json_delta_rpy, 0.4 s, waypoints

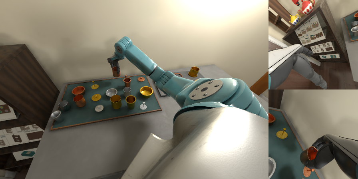R 595 -450 923, 1 0 -100, 95 -31 1, 45, tips 16 15 124, 21 75 125, 3 75 125. L 516 257 1015, 0 0 -100, -100 0 0, 96, tips 15 12 123, 21 -106 124, 4 -106 125. Base. Head -52 45. Camera 133 -64 1329, 44 -55 -71, -79 -62 0

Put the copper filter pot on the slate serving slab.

{"right": {"position": {"x": -114.3, "y": -118.6, "z": 3.6}, "rotation": {"roll": -0.1, "pitch": 0.7, "yaw": -13.3}, "grip": 0.33, "thumb": {"thumb_x": 1.2, "thumb_y": 16.7, "thumb_z": -2.9}, "index": {"index_x": -1.0, "index_y": -10.2, "index_z": -1.1}, "middle": {"middle_x": 0.3, "middle_y": -6.1, "middle_z": -1.4}}, "left": {"position": {"x": -0.3, "y": -0.1, "z": 0.1}}, "head": {"pan": 0.1, "tilt": 0.0}}
